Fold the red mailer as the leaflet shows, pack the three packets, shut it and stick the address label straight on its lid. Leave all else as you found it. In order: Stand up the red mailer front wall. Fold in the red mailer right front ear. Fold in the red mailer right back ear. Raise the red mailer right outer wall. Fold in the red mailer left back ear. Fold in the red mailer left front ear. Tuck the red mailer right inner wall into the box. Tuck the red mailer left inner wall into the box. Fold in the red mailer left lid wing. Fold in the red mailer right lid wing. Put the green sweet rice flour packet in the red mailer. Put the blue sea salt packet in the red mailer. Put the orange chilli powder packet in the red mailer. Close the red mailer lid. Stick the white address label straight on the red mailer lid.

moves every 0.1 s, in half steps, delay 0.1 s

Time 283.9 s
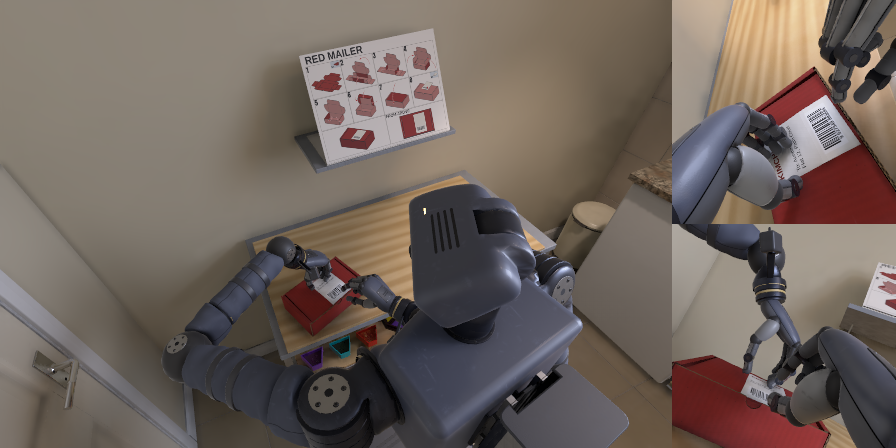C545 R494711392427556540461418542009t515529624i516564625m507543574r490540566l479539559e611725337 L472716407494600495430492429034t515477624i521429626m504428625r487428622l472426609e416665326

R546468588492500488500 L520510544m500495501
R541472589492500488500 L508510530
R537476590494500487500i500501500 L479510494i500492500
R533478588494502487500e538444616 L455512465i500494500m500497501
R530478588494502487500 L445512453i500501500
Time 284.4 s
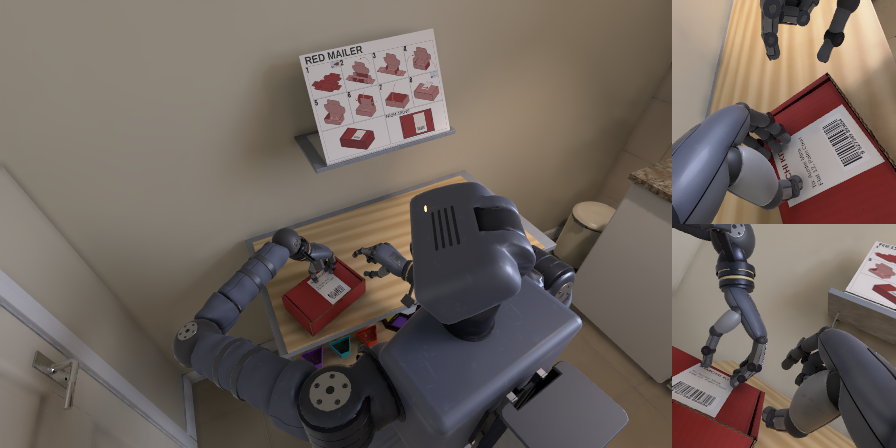C545 R506703414433565537453425546032t515514624i515579625m507543574r490540566l479539559e624718370 L474715412493600493430491429041t515477624i521418626m504424626r487428622l472426609e418665331

R530478591492500488500 L456512451i500506500m500502500
R531478590492500488500 L482512449i500508500m500504500
R524484569495500491500 L509514452i500509499m500505500
R512492535498500494500 L531514462i500510499e496498490
R504498507 L542512484i500509499m500502500e505498514
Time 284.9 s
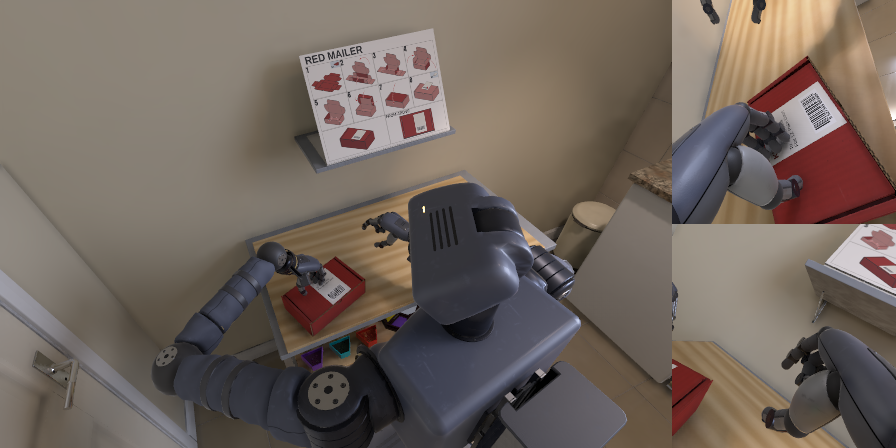C545 R514698435440573533446433551032t515514624i515579625m507543574r490540566l479539559e633700394 L466715402493600494431491429040t515478624i521419626m504426626r487428622l472426609e413665319

L546510513i500506500
L549508534
L551506546m500496501
L551506530i501496501m500494502
L548508497i501494501
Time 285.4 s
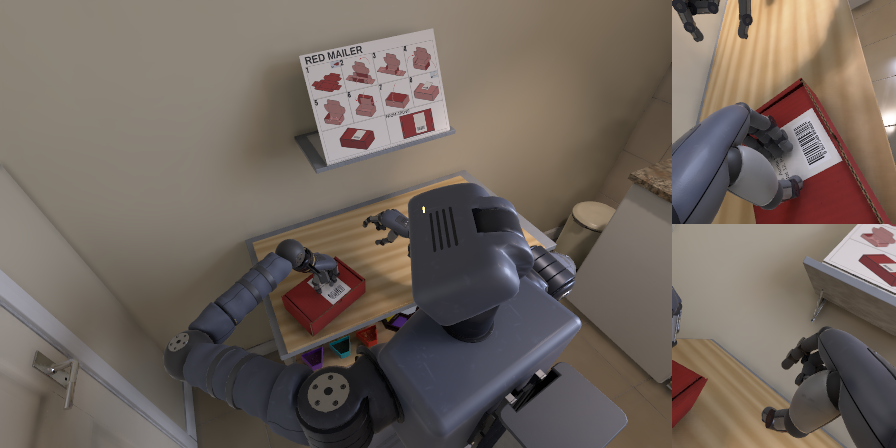C545 R514698437441574533445434551032t515514624i515579625m507543574r490540566l479539559e633699395 L477716403493600493431490429029t515478624i521435624m504433624r487428622l472426609e417665328

L537508470i501493501m499493502
R499500499 L518508454i500493501m500493502
L493508450i500495501m500494502
L471510449i500497501e475492450
L455510449
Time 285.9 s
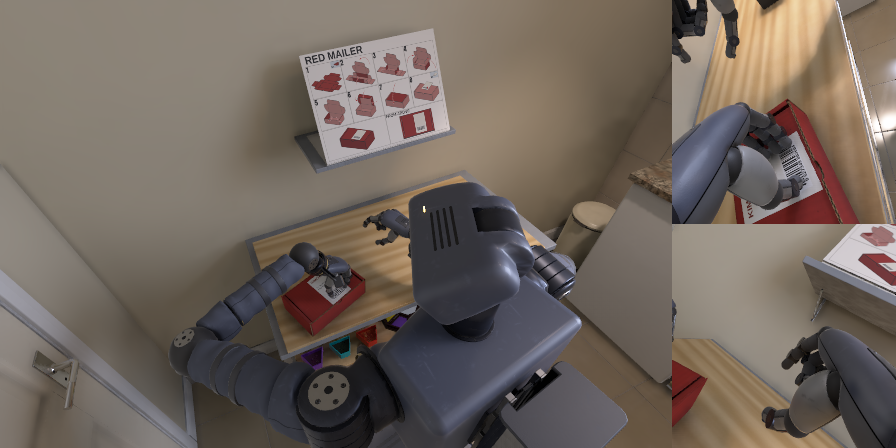C545 R515698437441574532445434551032t515514624i515579625m507543574r490540566l479539559e633699394 L486716400493600494431490429035t515477624i521428625m504427625r487428622l472426609e417666328

L446510449m500501501
L456510459i500502500m500502501
L476510479m500503501
Li500503500m500504501
Lm500504500
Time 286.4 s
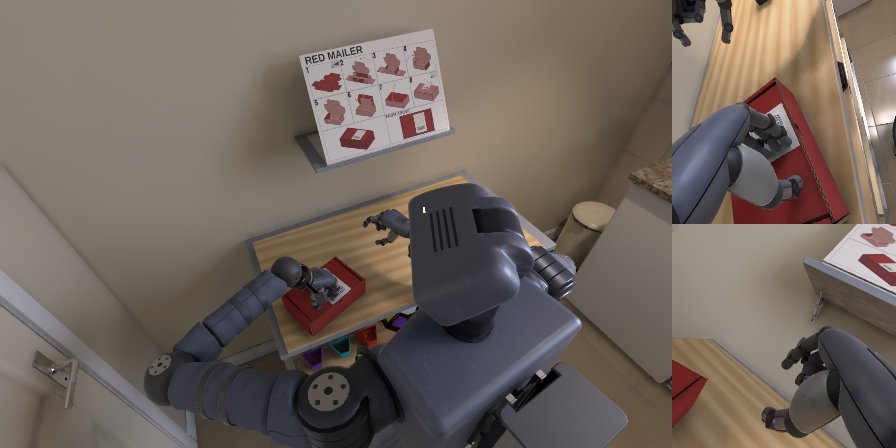C545 R515698437441574533445434551032t515514624i515579625m507543574r490540566l479539559e633699395 L477716389493600494430491429037t515478624i521427626m504424626r487428622l472426609e411664315

Li500501499m500504500
Lm500504500
L493510495
hold
hold
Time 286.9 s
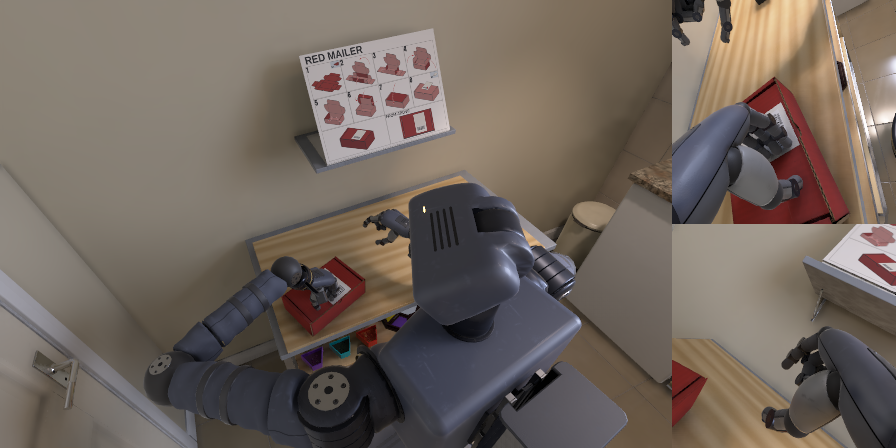C545 R515698437441574533445434551032t515514624i515579625m507543574r490540566l479539559e633699395 L476716389493600494430491429034t515478624i521429625m504429625r487428622l472426609e411664315

R499500499 Lm501501501
hold
hold
Li499500501
Lm500500501
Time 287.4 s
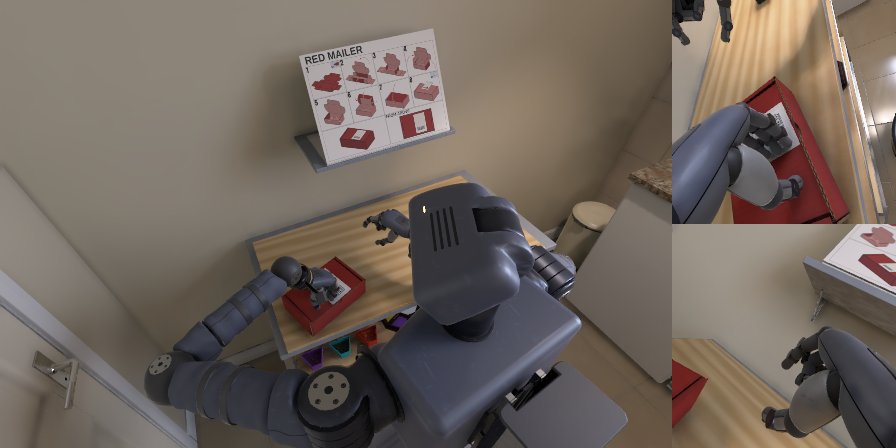C545 R515698437441574533445434551032t515514624i515579625m507543574r490540566l479539559e633699395 L476716389493600494430491429033t515478624i521429625m505430625r487428622l472426609e411664315

L496506496t500505500i499495500m500495501r500495500l500496500
L495490494t500513500i500484500m500487501r500487500l500487500
L491468490t500517500i500477499m499478500r500486500l500485500
L482446476i500485499m499482499r500488500
L470436460i500496500m500492499
L461434447i500502500m500500499l500498499
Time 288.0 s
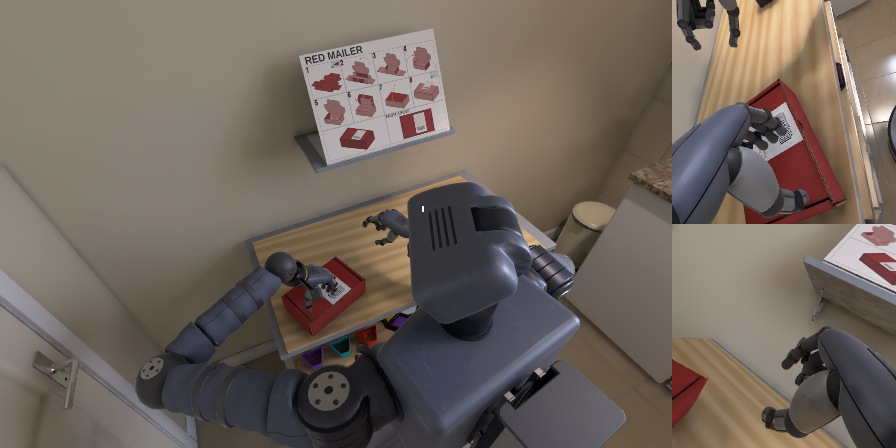C545 R514698437441574532445434551032t515514624i515579625m507543574r490540566l479539559e633699395 L473709386493599493431490429071t514494624i521408625m504409625r487412622l472410609e410661312

L455434443m500502500
L454434442
R500500500 L458438446
L475462466
L492486488
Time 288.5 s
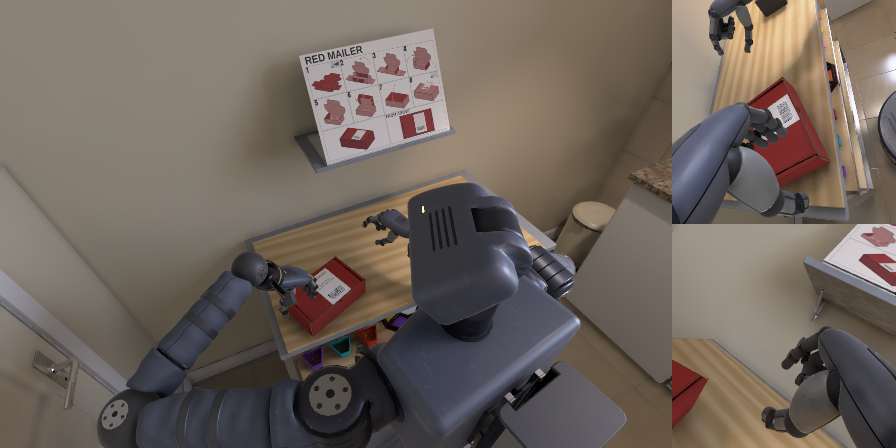C545 R514698437441574532445434551032t515514624i515579625m507543574r490540566l479539559e633699395 L462692371493599493431490429070t515496624i521410625m504410625r487411622l473412609e407653293

hold
hold
hold
hold
hold
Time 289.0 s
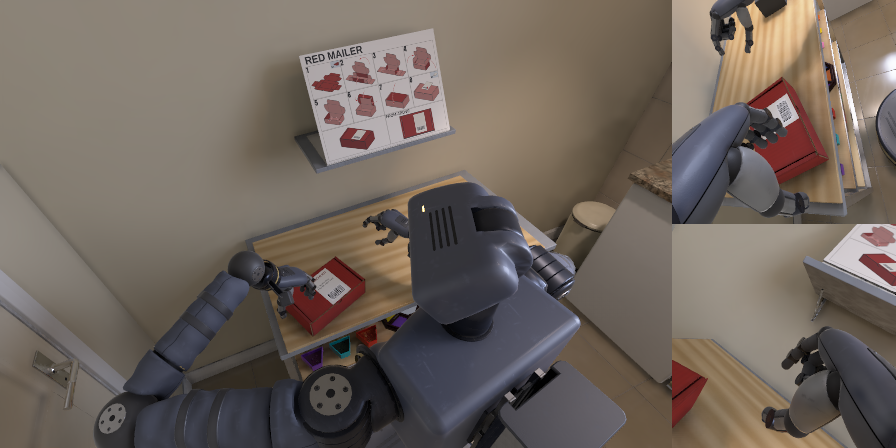C545 R514698437441574532445434551032t515514624i515579625m507543574r490540566l479539559e633699395 L462691371493599492430489429070t515496624i521410625m504410625r487411622l473412609e407652292

hold
hold
hold
hold
hold
